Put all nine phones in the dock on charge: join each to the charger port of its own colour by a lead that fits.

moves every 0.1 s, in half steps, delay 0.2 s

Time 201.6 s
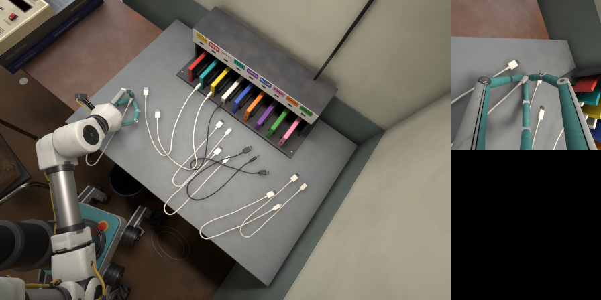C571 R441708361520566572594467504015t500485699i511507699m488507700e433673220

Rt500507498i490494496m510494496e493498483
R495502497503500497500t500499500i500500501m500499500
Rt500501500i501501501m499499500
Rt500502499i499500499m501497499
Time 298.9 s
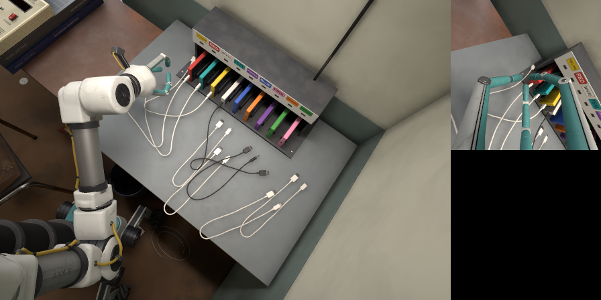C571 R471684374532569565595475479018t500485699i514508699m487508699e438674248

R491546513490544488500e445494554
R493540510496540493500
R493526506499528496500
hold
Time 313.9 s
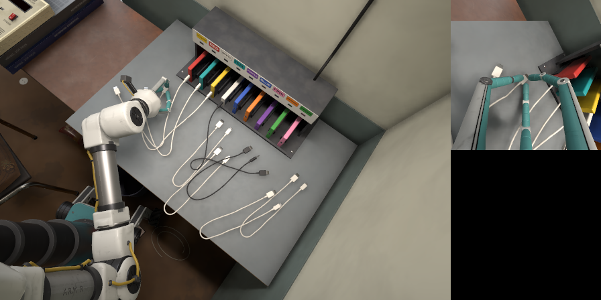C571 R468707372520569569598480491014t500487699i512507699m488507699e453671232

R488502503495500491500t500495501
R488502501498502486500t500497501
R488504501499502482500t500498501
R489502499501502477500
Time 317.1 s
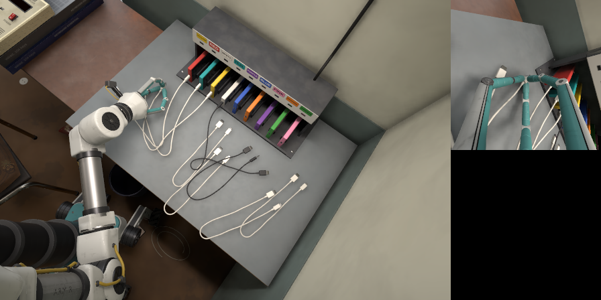C571 R465705372536559573591459488006t500490699i507505698m491505699e444673231

R498482499
hold
hold
hold
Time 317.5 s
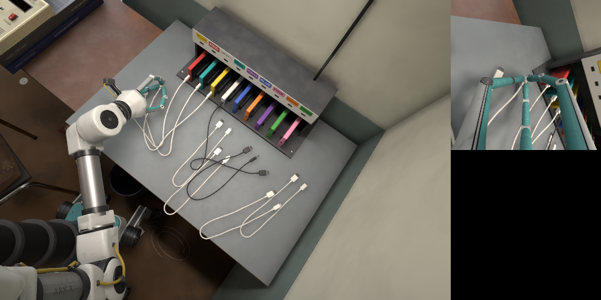C571 R465703372536559573591459488006t500490698i508505698m492505699e444673231

Ri499498500m506494497
R498496501
hold
hold
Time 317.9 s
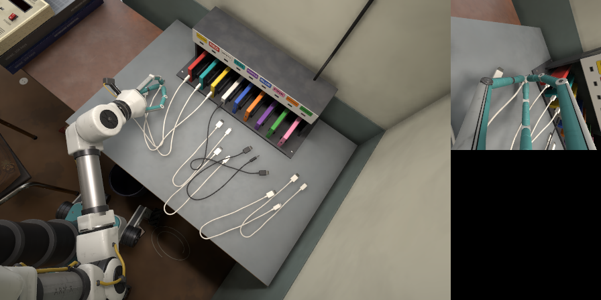C571 R465703372536559573591459488006t500490698i508504699m492505699e444673231

R498498499
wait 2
R501490498500492513500t500506498i498498499m506493496e541490492
R505482496499482525500
R509474495499476534500
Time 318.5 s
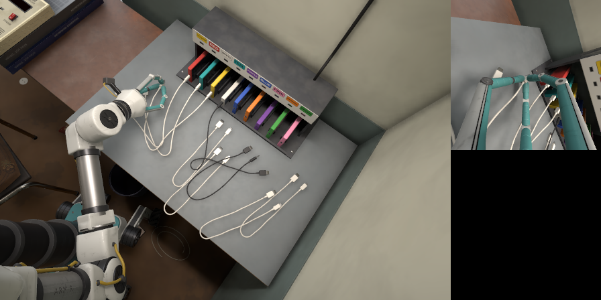C571 R465703372536559573591460488006t500490698i508504699m492505699e444673231

R509470495501472537500
R507468496503474539500
R508466498506474540500
R510466497507476540500
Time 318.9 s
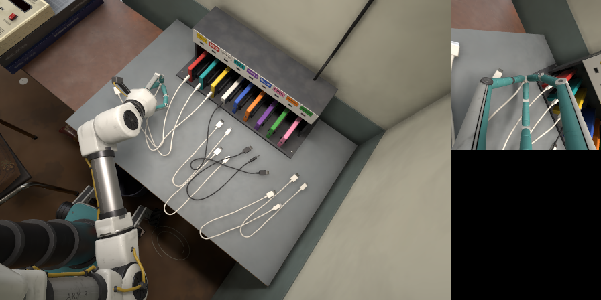C571 R465699372513563576598479501006t500490698i508504699m492504698e461668227

R512466497509478539500
R514464498514482540500
R516462499516484541500
R519462501519488542500
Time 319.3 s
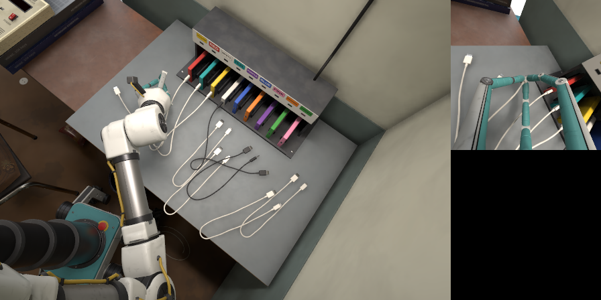C571 R466694372490559580599499513006t500490698i508504699m492504698e476660223

R521462502521492542500e583430478
R523462501522496539500e573434480
R523464501522500539500
R524464503523504537500
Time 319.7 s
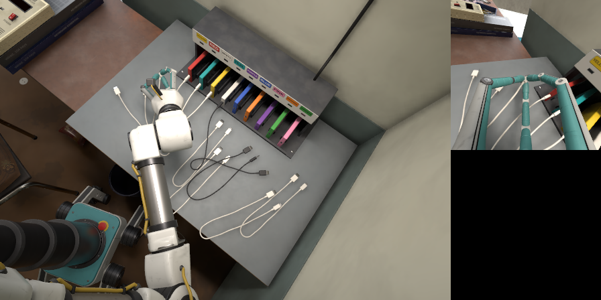C571 R468688373474546585596520519006t500490698i508504699m492504698e487650220

R524464505525508536500
R525464507525512536500
R526466509525516536500
R528470509525520534500
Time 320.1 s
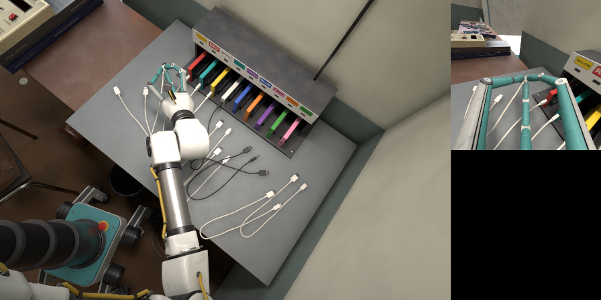C571 R472681374469528591591536520006t500490698i508504699m492504698e495643218

R528472509524522533500
R526474509522524533500
R522474512520526532500t500507498m506493498
R520476513518528532500
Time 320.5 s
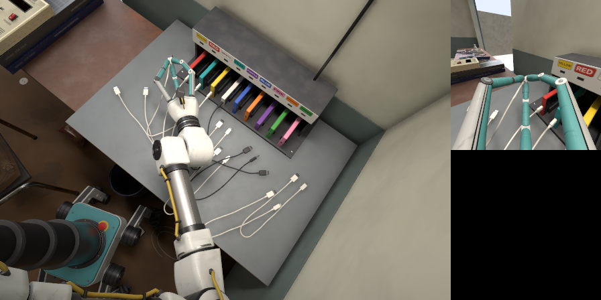C571 R477676376476510597585550516006t500490698i508504699m492504698e501636220

R519482515515530531500
R521486515513532531500
R522490517509534531500
R522494519505536532500
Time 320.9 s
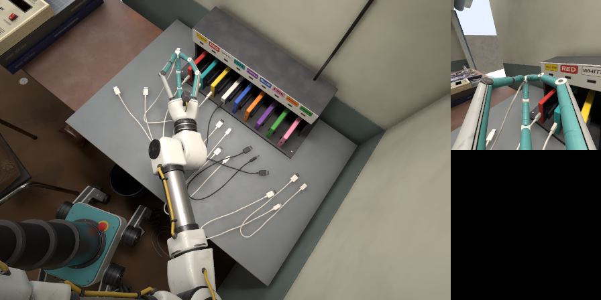C571 R482672378488498599578562510006t500490698i508504699m492505699e496642220

R522496519503536532500
R521502521499534532500
R519508522495532533500
R517514522491530532500
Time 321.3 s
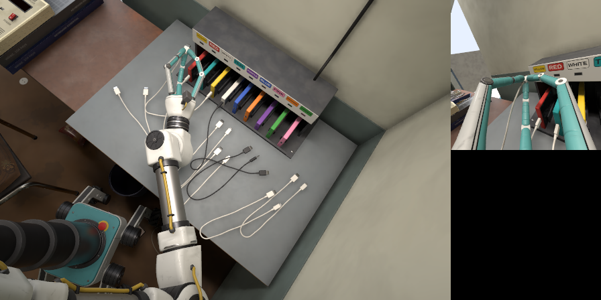C571 R488672382511494599565576497006t500490698i508504699m492505699e489650222

R516518520486526531500
R511514516488518522500
hold
hold
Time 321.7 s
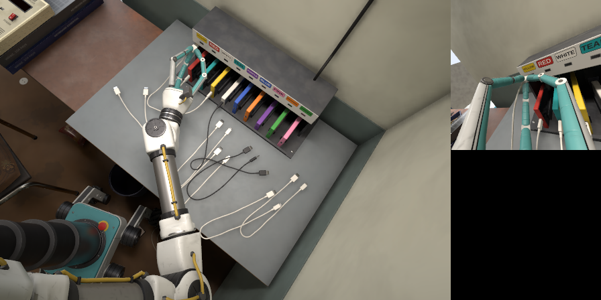C571 R492675385526502597550585485006t500490698i508504699m492505699e490649228

hold
R498498499
hold
hold
R502496501498498501500
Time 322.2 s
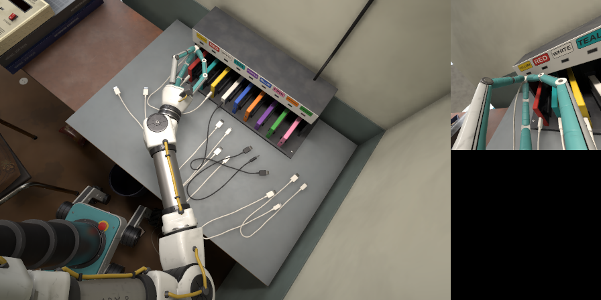C571 R492676385527504596548586482006t500490698i508504699m492505699e491649229

R505496503498494501500
R507494504498492501500
R507496504498492501500
hold
R501496504
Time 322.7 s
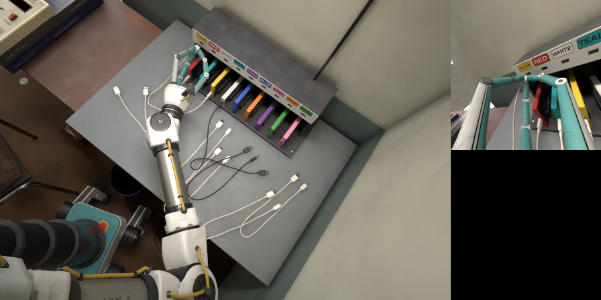C571 R493676386525505597548586483006t500490698i508504699m492505699e493647229

hold
hold
hold
hold
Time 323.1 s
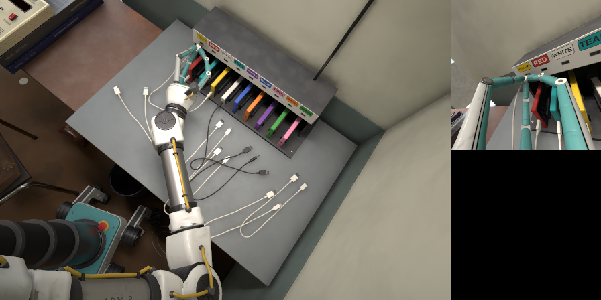C571 R494676387523506597548586483006t500490698i508504699m492505699e494646230

hold
R498496501
R501496502i498499500m507492496
hold
R501498502
R501498502
hold
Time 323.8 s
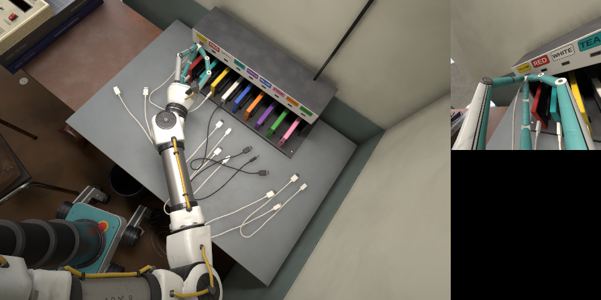C571 R494675387523506597548586483006t500490698i508504699m492504699e494646230

R499496502
R501496504
hold
R501498504
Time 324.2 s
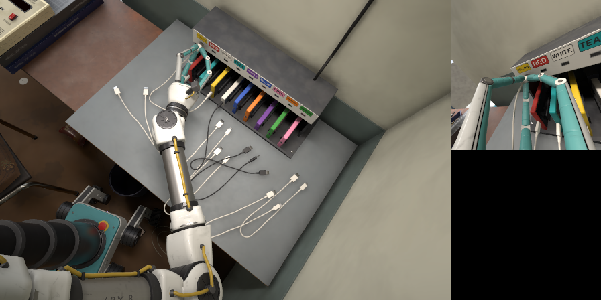C571 R495676387523506597548586483006t500490698i508504699m492504699e494646231

Rt499508497i497498498m508492496
R501496504t499509497i495497498m509491495
Rm510491495
hold
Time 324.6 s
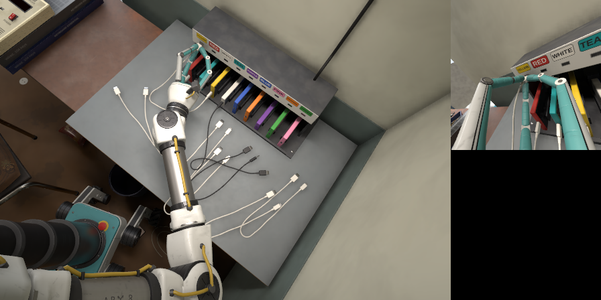C571 R495676388523506597548586483005t500490698i508503699m492504699e494646231

Rt499508497
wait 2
R498496501
R498496499
R495496497500504500500t499509497i497498499m510490495
R490496495500510500500
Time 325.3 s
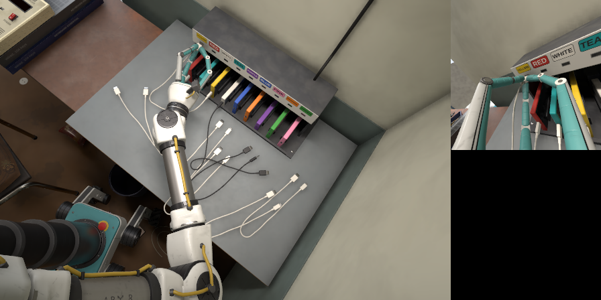C571 R495676388523506597548586483005t500490698i507503698m492504698e494646231

R484496496500518500500
R480498497500528500500t499505498i499499499m506493497
R477498499500534500500
R477498500500536500500t500506498i498499500
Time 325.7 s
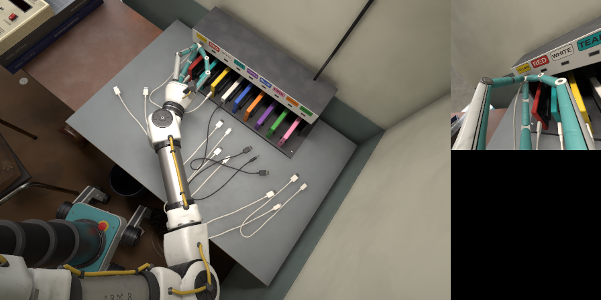C571 R494675387530506595547586479005t500490698i508504699m492504698e492649232

R480498502500534500500i498499500
R485498505500530500500
R488498503500520500500
hold
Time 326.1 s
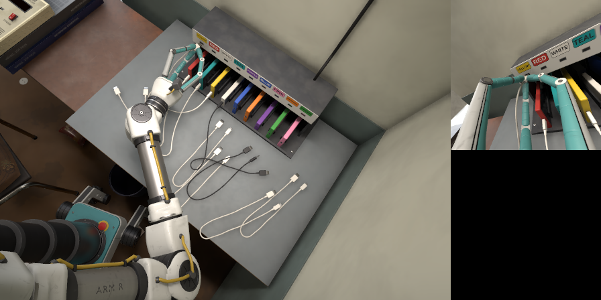C571 R492676387547506588542586471006t500490698i508504699m492504698e482657236

hold
hold
hold
R498496501
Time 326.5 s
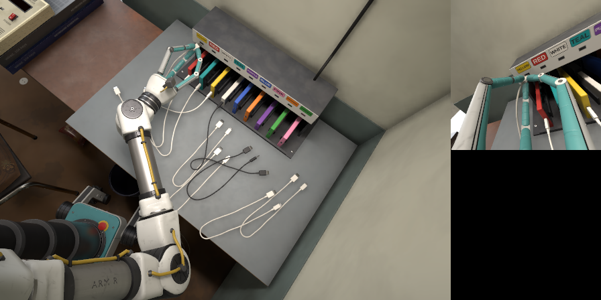C571 R492676387551506586541586469006t500490698i508504699m492504698e479659238

R500496500
R501496502
hold
R501496502
R501496502
R501496502
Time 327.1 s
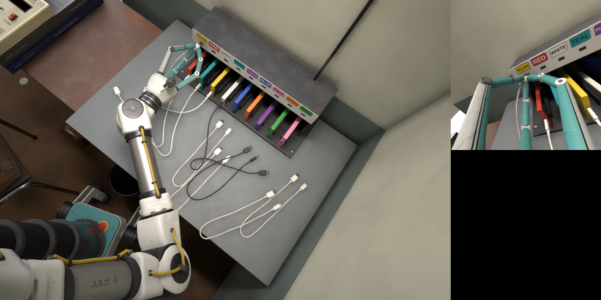C571 R492676388551506586541586469006t500490698i508504699m492504698e479659238

R501498502
hold
hold
hold
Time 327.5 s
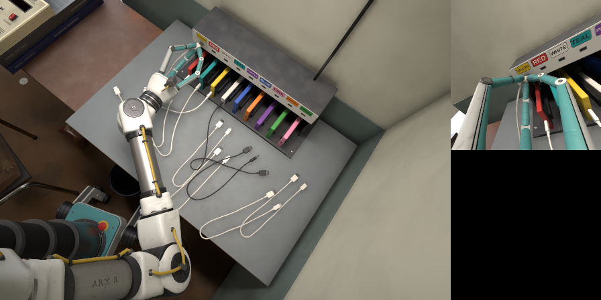C571 R493676388551506586541586469006t500490698i508504699m492504698e479659239

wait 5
R498496501500496500500
R498496501500492500500
R499496498500490500500
R501496498499486498500
R503496497499484498500
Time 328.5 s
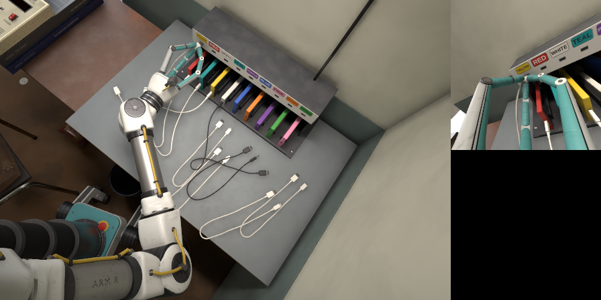C571 R493676389550506586541586470006t500490698i508504699m492504698e480658238

R505498496500482500500i499498499
R507498496500482500500
R508498498502480499500
R508496498502480499500
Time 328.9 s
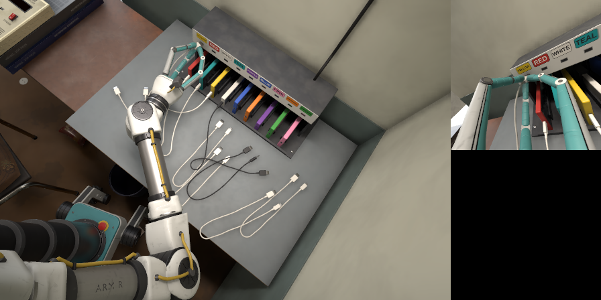C571 R493675388543506590544586473006t500490698i508504699m492504698e485655236

R508496498500482500500
R508496498500486500500t499508497i497497499m508492496
R508498500500486500500t499509497i496497499m509491496
R506498500500488500500t499510497i495496499
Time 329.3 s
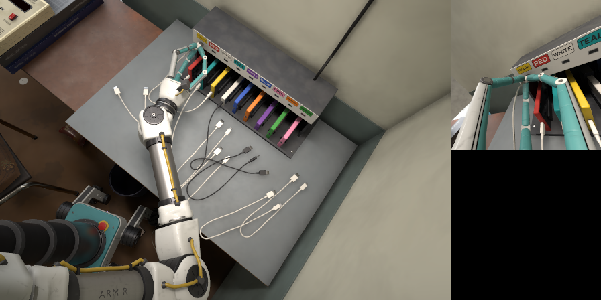C571 R494675388532506594546586479006t500490698i508503698m492504698e491650233

hold
Rt499509497
Rt499508497i496497498
hold
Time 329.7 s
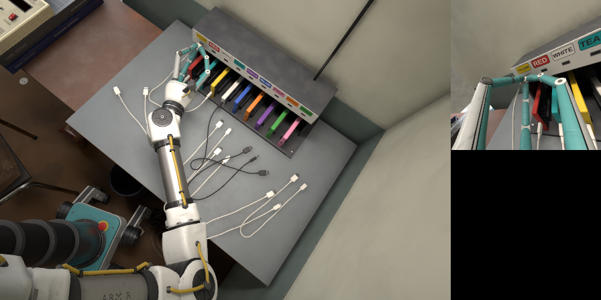C571 R494676388527506596547586481005t500490698i508503699m492504699e493648232

hold
R502496499499496498500
R502496499499492498500t499509497i497497499m510490495
R502496499500488500500
R502496499500488500500
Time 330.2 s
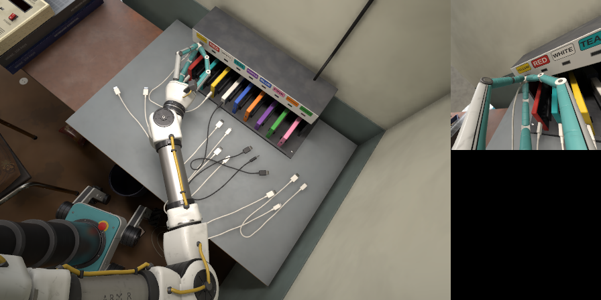C571 R494676388525506597548586482005t500490698i508503698m492504699e494647231

R502496499502488499500
R502496499502488499500
hold
hold
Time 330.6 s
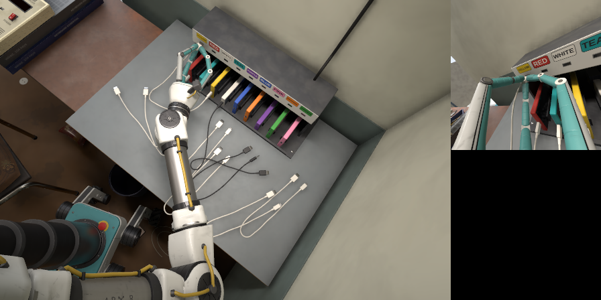C571 R495675388519506598549586485005t500490698i508503698m492504698e495645230

hold
hold
hold
hold
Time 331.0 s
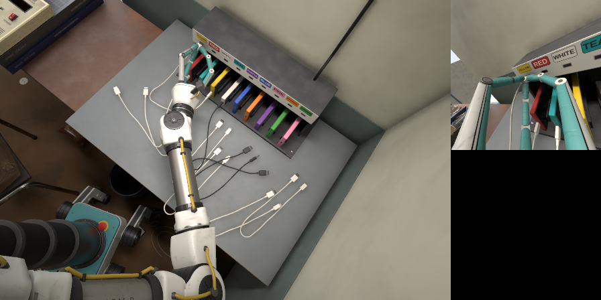C571 R495675388516506599549586487005t500490698i508503698m492504698e496644230

hold
R499498502t499514495i491494497m515486493
R501498502t499516494i488493495m517485491
R502498501500498500500t499516494
R505498503500496500500t499516494m517484491
R506498505t499516494
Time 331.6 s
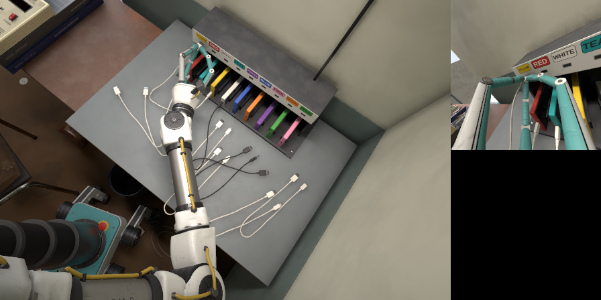C571 R495675388516506599549586487004t500491698i507503698m492504698e496644230

R506496505
R506496507t499515494i490493496
R506496507
R507496508
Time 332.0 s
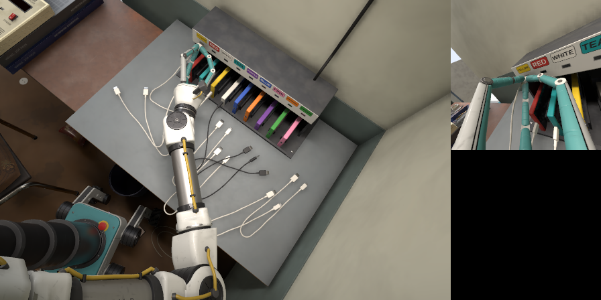C571 R496676388514506599550586488004t500491698i506503698m492504698e496644230

hold
R505496511t499515495i491494497m517485491
R505496511
hold
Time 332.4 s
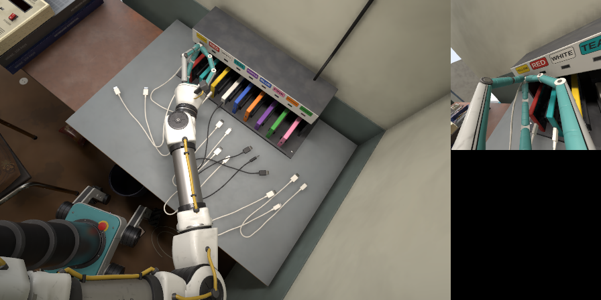C571 R496676388514506599550586488004t500491698i506502698m491503698e496644230

hold
Rt499515494i493494497
Rt499515494
Rt499515494i493495497
Rt499515494
Rt499515495
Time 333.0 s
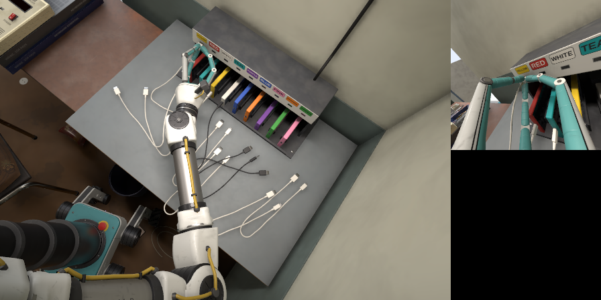C571 R496676388514506599550586488004t500490698i506502698m491503698e496644230

Rt499515495
Rt499515495
Rt499515495
Rt499519492i490493496m522483488
R505496509t499521492i488492495m524482487
R505496511t499522491
R507496510t499519493m523482488
R508496512t499519493
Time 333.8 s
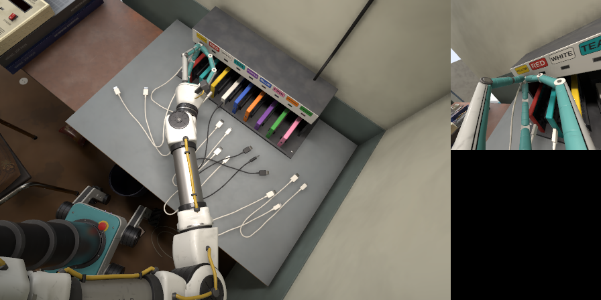C571 R496676388514506599550586488003t500491697i506502698m492503698e496644230

Rt498519493
R506496513t498519492m523482487
R506496513t498519492i489492495
Rt498519492
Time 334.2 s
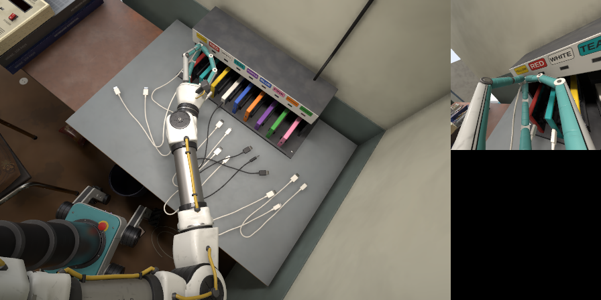C571 R497676388514506599550586488003t500491697i506502698m492503698e496644230

Rt498519493
Rt498519493
Rt498519493
Rt498519493m522481487
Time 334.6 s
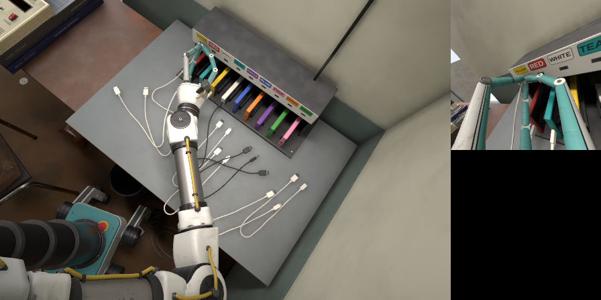C571 R497676389514506599550586488002t500491697i505502698m492503698e496644231

Rt498519493
Rt498519493i490493496
Rt498519493
Rt498519493
Rt498520493i489492495m525479486
R501494512t498521492i488492495m525479485
R500494513t498521492m525479486
Rt498521492
R498496515t498521492
Rt498521492
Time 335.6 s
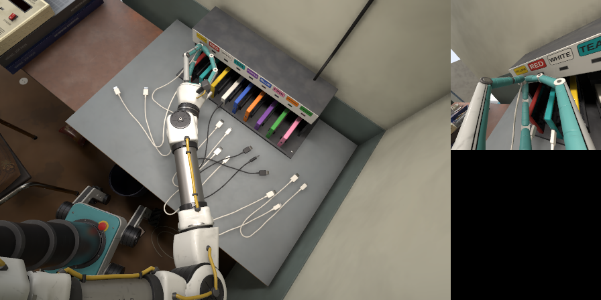C571 R497676389514506599550586488002t500491697i505502698m492503698e496644231

R499496517t498521492m524479486
Rt498521492
R501494518t500520493i476488487m527486487
hold
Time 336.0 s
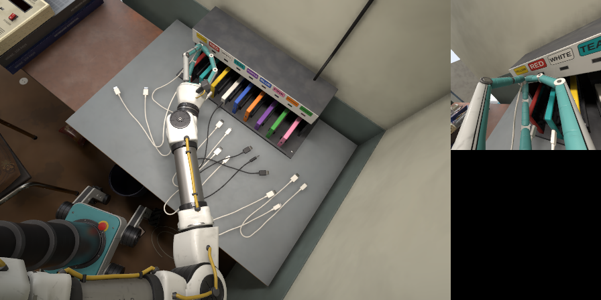C571 R497676389514506599550586488002t500491697i505502698m492503698e496644231

hold
Ri481488491m525481487
hold
Rm524479486
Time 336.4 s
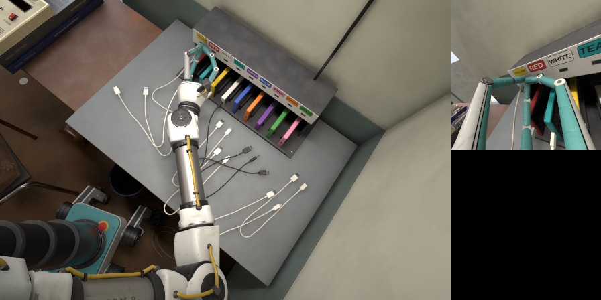C571 R498675389514506599550586488000t500493697i502502695m494506698e496644231

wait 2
R496496507t500509496i491494496m513489494
R495496504t500501500i500500501m501500500
R494496502t500499500i501500500m499500500
R495496497t500499500i501501500m499501500
R494496495t500498500i501501500m499500500
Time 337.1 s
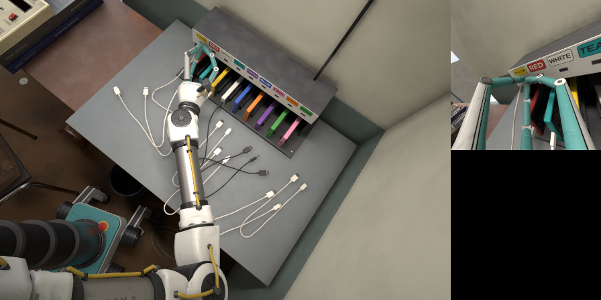C571 R498675389514506599550586488003t500491697i504503696m493508698e496644231

R493496490t500497500i502501500m498500500
R489496484t500496500i503502500m497501500
R485496477499500496500t500499500i502501500
R481496477495504485500
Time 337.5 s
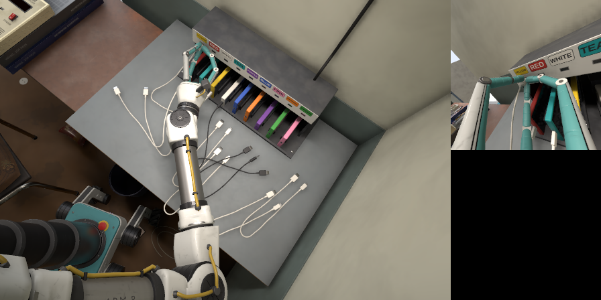C571 R497675389514506599550586488008t500488697i506504696m490508698e496644230

R476496476490510474500
R474496483487512464500
R478496488486514458500t500497501i505502501m498500500
R482496495483514457500t500496502i507504503m497500501
